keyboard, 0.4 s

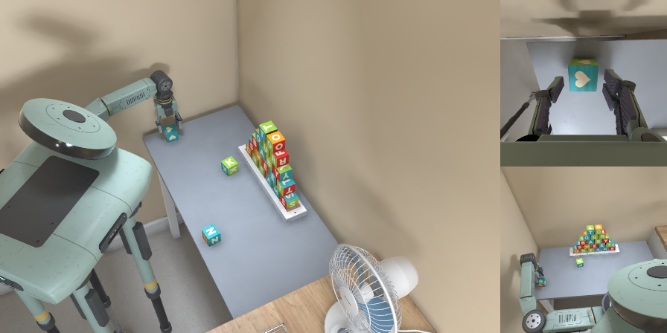R -363 1550 1590, 0 100 0, 91 0 42, 68. Camera 1620, -1 75 66, 100 1 0

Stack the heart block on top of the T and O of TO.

> f36 w1
